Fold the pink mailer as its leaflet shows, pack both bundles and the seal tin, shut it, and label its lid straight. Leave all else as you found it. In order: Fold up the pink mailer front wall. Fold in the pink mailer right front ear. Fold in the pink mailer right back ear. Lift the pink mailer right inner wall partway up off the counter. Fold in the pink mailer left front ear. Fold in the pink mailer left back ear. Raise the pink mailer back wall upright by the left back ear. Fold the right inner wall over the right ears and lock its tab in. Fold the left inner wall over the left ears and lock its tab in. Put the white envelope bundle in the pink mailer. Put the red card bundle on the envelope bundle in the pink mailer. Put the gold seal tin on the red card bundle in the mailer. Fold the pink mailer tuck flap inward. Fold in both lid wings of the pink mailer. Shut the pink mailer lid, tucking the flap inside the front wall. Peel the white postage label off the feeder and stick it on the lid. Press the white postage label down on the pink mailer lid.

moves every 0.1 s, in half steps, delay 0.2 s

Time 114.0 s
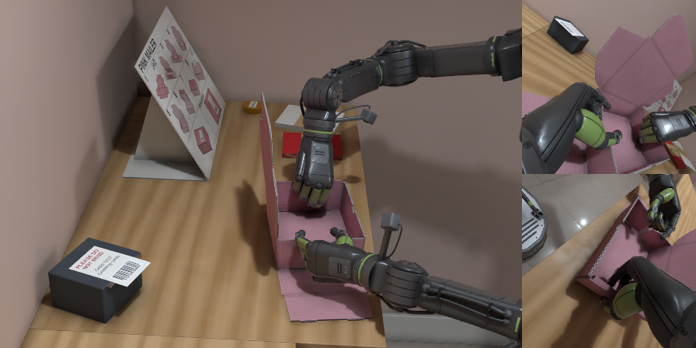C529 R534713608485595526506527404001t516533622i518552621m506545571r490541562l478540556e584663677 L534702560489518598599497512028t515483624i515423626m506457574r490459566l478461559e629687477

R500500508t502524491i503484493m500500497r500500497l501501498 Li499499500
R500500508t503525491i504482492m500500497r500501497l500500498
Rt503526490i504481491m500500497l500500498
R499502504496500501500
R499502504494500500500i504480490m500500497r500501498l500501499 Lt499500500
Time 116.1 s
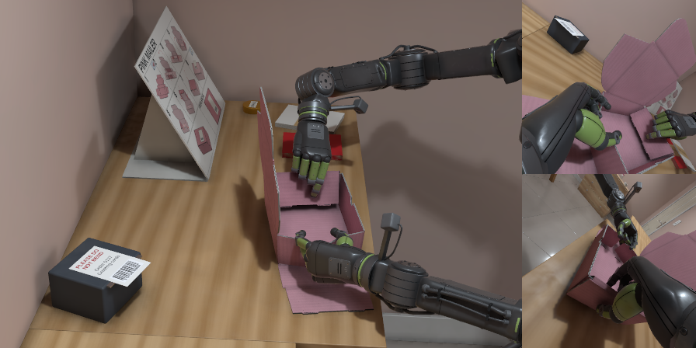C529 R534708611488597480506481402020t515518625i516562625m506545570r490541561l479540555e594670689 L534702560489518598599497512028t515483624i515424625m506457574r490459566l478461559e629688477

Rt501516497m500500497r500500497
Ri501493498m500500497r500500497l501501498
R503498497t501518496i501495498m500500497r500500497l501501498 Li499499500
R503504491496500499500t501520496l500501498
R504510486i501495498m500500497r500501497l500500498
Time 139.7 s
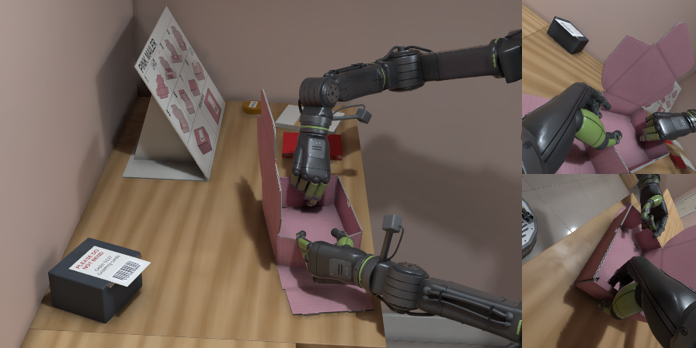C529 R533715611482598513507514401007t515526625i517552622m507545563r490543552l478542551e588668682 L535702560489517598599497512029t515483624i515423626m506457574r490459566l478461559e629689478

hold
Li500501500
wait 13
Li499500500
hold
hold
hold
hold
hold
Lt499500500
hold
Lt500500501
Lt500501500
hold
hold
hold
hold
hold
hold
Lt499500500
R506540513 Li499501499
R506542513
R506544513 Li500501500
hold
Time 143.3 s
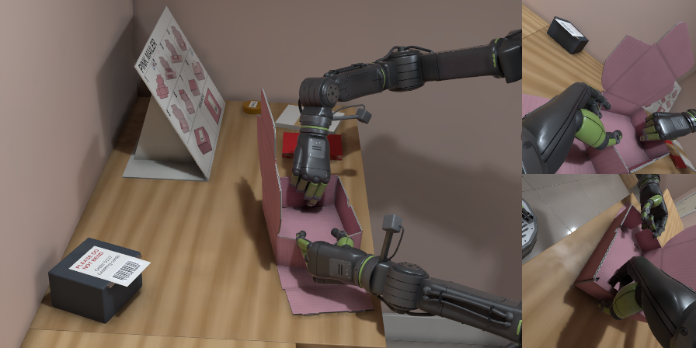C529 R533715611482598512507514401007t515526625i517552622m507545563r489543552l478542551e588668682 L535702560489517598599497512028t515483624i515423625m506457574r490459566l478461559e629689478

R506544513
R506546513
hold
Lt499501500i499501500
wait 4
R500522506t501514497i499502501r500500504
R496498501495502491500t500503499i498512503m500499503r500500507l501499502
R496484501485500492500t500487500i498528503m500497506r500499510l501498506
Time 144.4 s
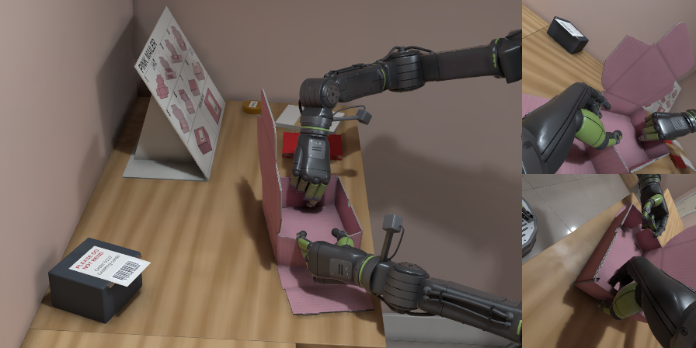C529 R533715611481597513507514401008t515526625i517552622m507545563r489542551l478542551e588669682 L535702560489517598599497512028t515483624i515423625m506457574r490459566l478461559e629689478

R497472503477500494500t500479500i498532502m499499509r500498514l501497506
R500476506477500494500t500479499i499524500l501499506 Li499499500
R504482505478500496500t500488499m499501505 Li499498500
R504486505478498496500l500500502
R502488506479498498500i501502500m500500502 Lt499500500i499498500
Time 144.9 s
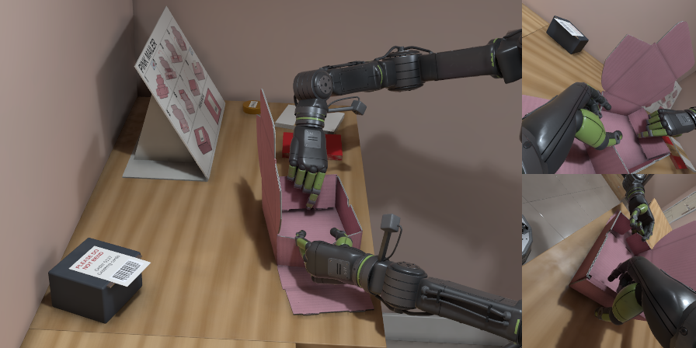C529 R532710611486599501508502400041t515508625i515585626m506544571r490540565l479539557e589669683 L534702560489517598599497512028t515484624i515425625m506457574r490459566l478461559e629689478

R502494501489500499500 Li499498500
R503500497502500499500 Li499497500
R502500493506500500500 Lt499499500
R501500496506500500500
R501502496506500500500i500499500
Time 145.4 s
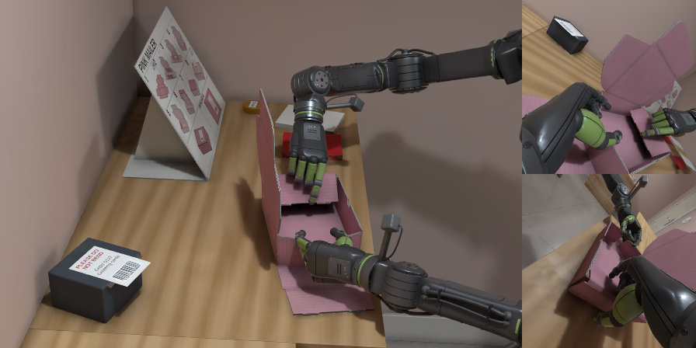C529 R532708611488599489509490401048t515504624i515590625m506544574r490540566l478539559e592671685 L534702560489517598599497512028t515484624i515424625m506457574r490459566l478461559e629689478

R501502496506500500500
R503500497507500502500
R503502497507500502500 Lt498500500
R501508496506500500500
R503512495506500500500
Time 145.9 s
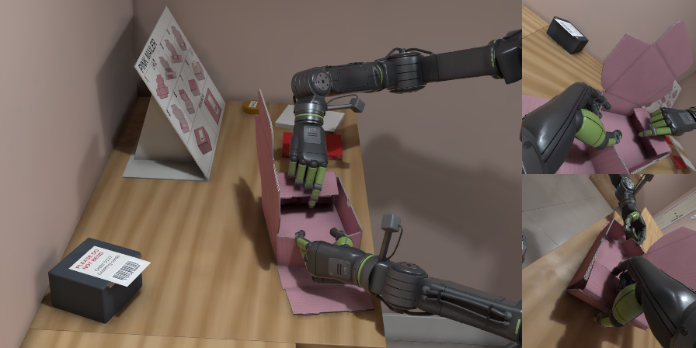C529 R532709610487599495509496400048t515504624i515589625m506544574r490540566l478539559e590670683 L534702560489517598599498512028t515483624i515423625m506457574r490459566l478461559e629689478

R503516495506500500500 Lt499501500
R503522495506498500500 Li498499500
R503526497506498500500
R504526499506500498500t500501501m500500505
R502524501t500502501m500501508 L500502500
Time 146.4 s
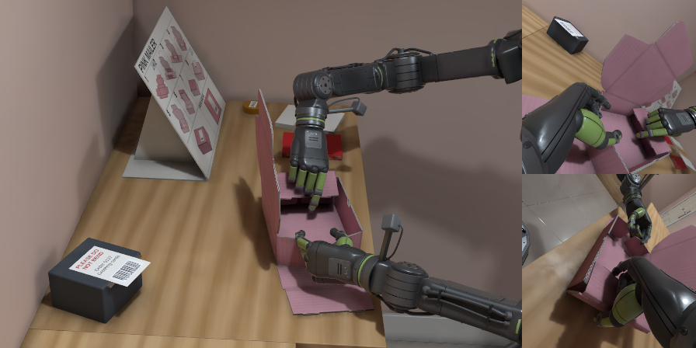C529 R532711609486599500509502400048t515503624i515589625m506543570r490540566l478539559e589670681 L534702560489517598599497512028t515483625i515423625m506457574r490459566l478461559e629689478

R502522501503500497500m500501509
Rm500500507 Lt499501500i499500500
Rm500500504
Rm500500502 Li499499499
Ri499497500m500501500
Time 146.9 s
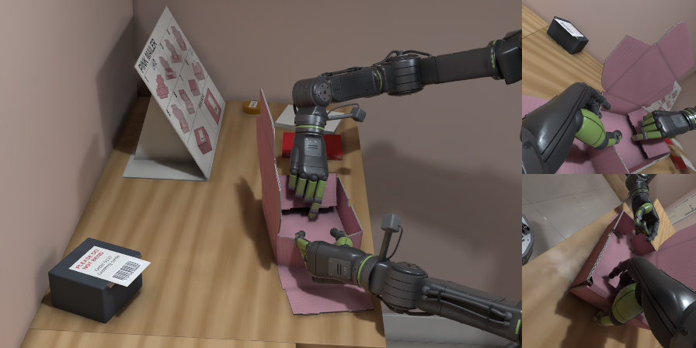C529 R532714608487599504509505401047t515505625i515589625m506544576r490540566l478539559e588670680 L534702560489517598599497512028t515483625i515423626m506457574r490459566l478461559e629689478

R501494504t500503499i499494500m500500498
R502484506m500500497
R500476506t500503500i500495500 Li499498500
R501474504496498501500t500505500i500495500
R501478502t500505500i500495500 Li500498501
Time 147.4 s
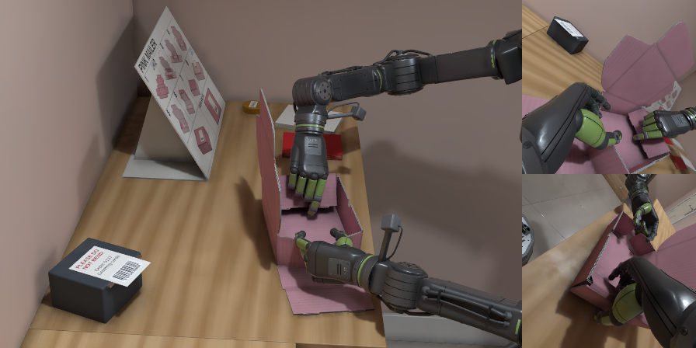C529 R533713609487599503509505401042t515507624i515584625m506544576r490540566l478539559e588670681 L534702560489517598599497512028t515483625i515424625m506457574r490459566l478461559e629689478

R501482502496500499500i501500500 Lt500501499
R501486502496500499500t500506500i501492500m500500499r500500499
R501492504496500499500t501518498i502479497m500500497r500500497l501501498 Li499499500
R501496504496500499500t502529495i503468493
R501496504t503530494i504469492m500500497r500500497l501501497
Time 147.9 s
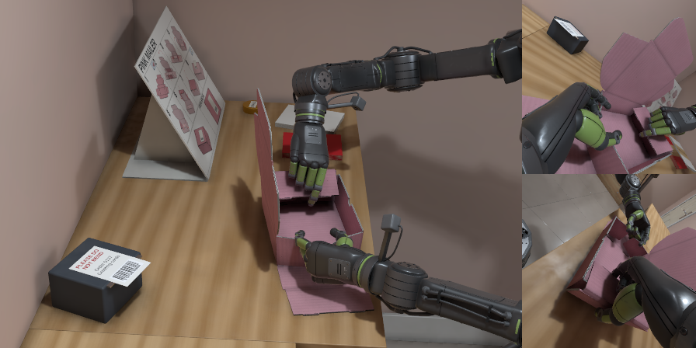C529 R532708609487599500510501401036t515512624i515582625m506544574r490540566l478539559e588669682 L534702560489517598599497512029t515483624i516423626m506457574r490459566l478461559e629689478

R502496506t503533493i503470492m500500497r500500497
R502494506t503534492m500500497l500500498e500492506 Lt499500501
R502496506498500501500i502473493m500500497r500500497l500500498 Li498500500
R500496506t504532492m500500497l500500498 Lt499499501
R500496506 Lt500499500
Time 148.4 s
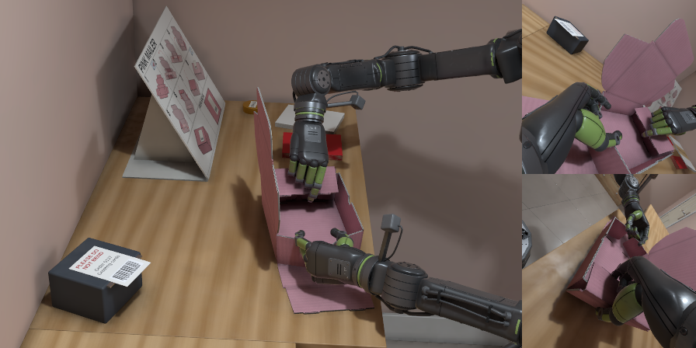C529 R532708611487599499510501400030t514513624i515574624m506544569r490540562l479540556e589668683 L534702560489517598599497512030t515484624i516423626m506457574r490459566l478461559e629689478

R502496506t504532493m500500497r500501497l500501498
R502496508
R502498508m500500497l500501498 L502504501
R500498508m500501498r500501498l500501498
R500498506 Li498501499
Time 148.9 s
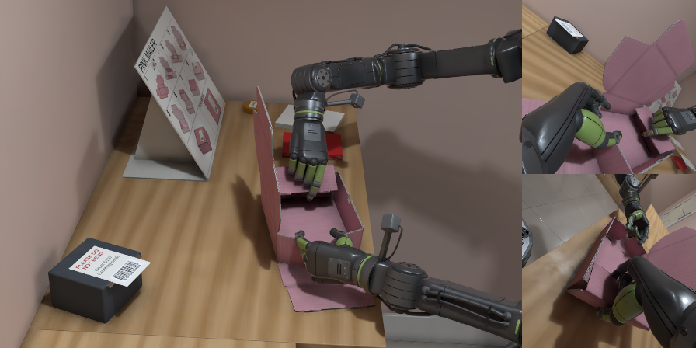C529 R532708612487599500510501401030t514514624i515574624m506544565r490541558l478541553e589668684 L534702560489517598599498512029t515483624i515423626m506457574r490459566l478461559e629689478

R502500506
R502502506
R502500506t505532492r499501500 Li499500500
R501500504
R501500502
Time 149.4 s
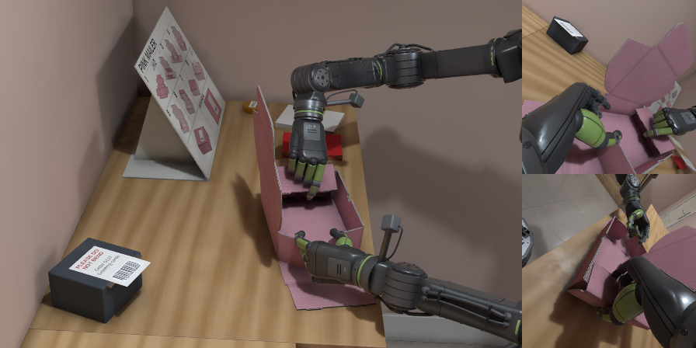C529 R532708613487599499510501401030t514514624i515574624m506545563r490542556l478542551e590668684 L534702560489517598599498512028t515483624i515423625m506457574r490459566l478461559e629689478

hold
hold
R501498502498498501500t505528494i503476494 L503504503
R501496502498496501500t502513499i501489499 L502504508i498501500
R502494499496498499500t500499500i500500501 L504502511
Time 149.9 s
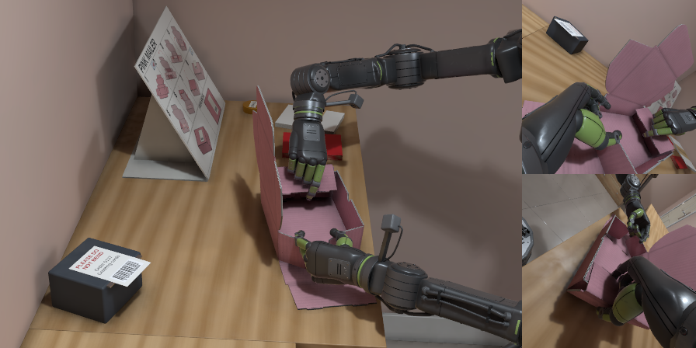C529 R532709614487599499510501401030t514515624i515574624m506545563r489543556l478542551e590668684 L534703560489517598599498512029t515483624i515423625m506457574r490459566l478461559e629689478

R503494497493500498500t499498500i500502500 L504502513
R503494495489500499500t500497500i500503500 L503504516
R501490496485500498500t500491500i500512500m500499504r500498502l500499501 L503504518
R501484498478500496500t501492500i500514500m500498507r500499504l501498505 L505504517t499501500
R502480501472500496500i500510500m500498508l500499504 L504506513t498502500i498497499
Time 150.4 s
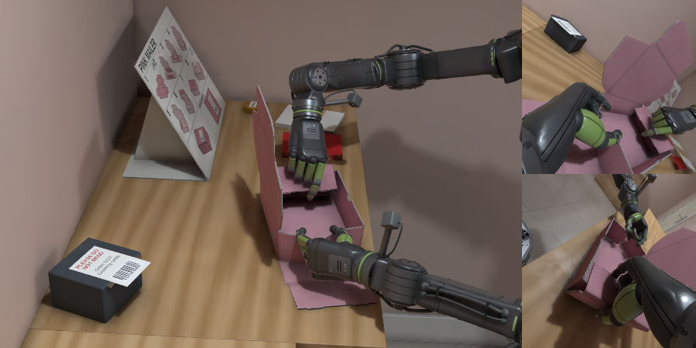C529 R532708613488599495512496401038t514509624i515578625m506545563r489543556l478542551e590669684 L534702563489517598599498512027t516482624i515425625m506457574r490459566l478461559e628688478

R501476504468500497500t501498500i500502500m500500506r500499506l501498504 L504506511
R500476506465500496500t501500500m500501504l501499504 L503506510t497503500
R500478506463500495500t501502500r500499505l501499504 Li499496500
R500482508467500495500t500504500m500500502r500500502l501500502 Lt496504500
R499488504480500498500r500500502l500500501 Li499496500
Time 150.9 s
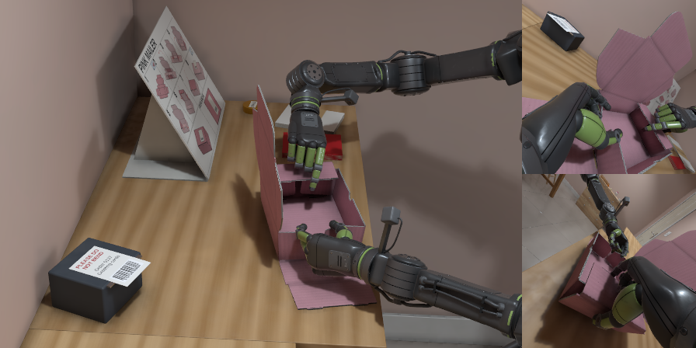C529 R532702612491594468511469406052t515500624i515590625m506543572r490540563l478539557e594674687 L535702566489517598599498512025t517481624i515425625m506457574r490459566l478461559e626687479

Rt500505501l500500501 Lt495504500i498496501
Rt500505501 L504506501t495504500i498496501
Rt500505501
R502498499t500505500 Lt494505500i498497500
hold
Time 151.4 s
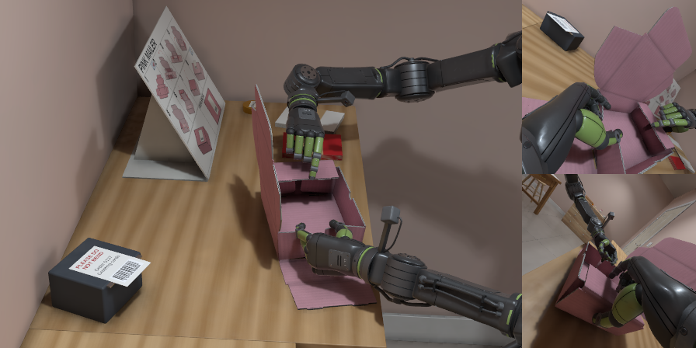C529 R532700613493588453510454412049t515502624i515590625m506543574r490540566l478539560e596677687 L535702566489517598599498512027t517482624i515423626m506457574r490459566l478461559e626687479

Rt499504500 Lt493506500
R502500499498500501500t500501500i500494500
R503504503496500499500t499500500 Lt493506500
R502508508494502500500i500494500 L504510501i498498499
R502510506i500494500 Lt492506500i498499499
